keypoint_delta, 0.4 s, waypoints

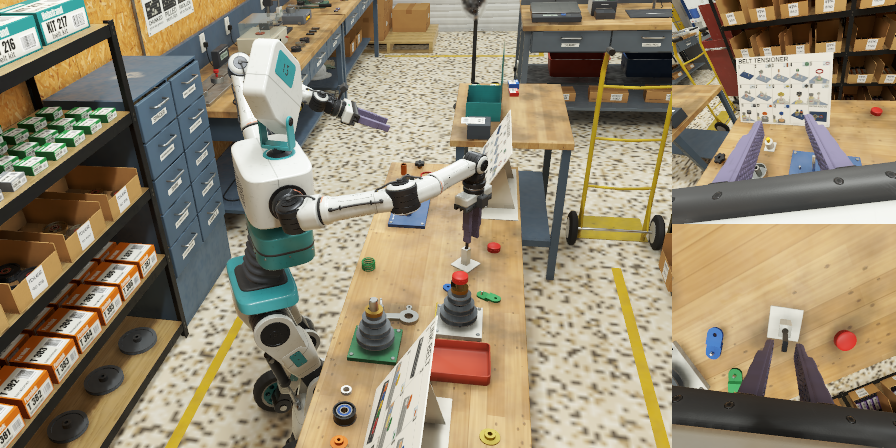R 359 1084 1695, 0 100 0, 74 0 68, 31. L 122 878 2163, 91 42 4, 5 0 -100, 60. Base. Camera 1203, -3 51 86, 100 7 0

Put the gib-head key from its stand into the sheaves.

R500500500523500521477500479 L500500500 B500500500
